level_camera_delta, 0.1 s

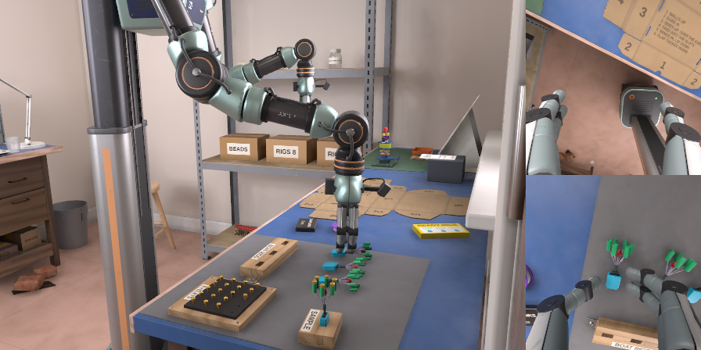R 161 356 928, -4 100 2, -12 1 -99, 34, tips 0 -26 145, 12 25 146, -12 25 146. L 141 180 1608, 0 100 0, -6 0 -100, 126, tips 0 75 145, 12 -74 147, -12 -74 147. Base. Camera 389, -1 22 98, 100 3 0

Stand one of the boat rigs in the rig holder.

R500514500500500500501t500500500i500500500m500500500 L500500500 B500500500
